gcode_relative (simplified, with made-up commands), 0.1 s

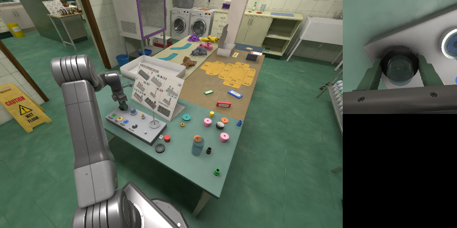R 577 -417 61, 0 0 -100, -99 17 0, 56. Base. Head -52 45. Camera -118 -66 696, 43 -56 -71, -79 -62 0

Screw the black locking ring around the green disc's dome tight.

G91 G1 X0.0 Y0.0 Z0.0 A0.0 B0.0 C-11.9 S46.6
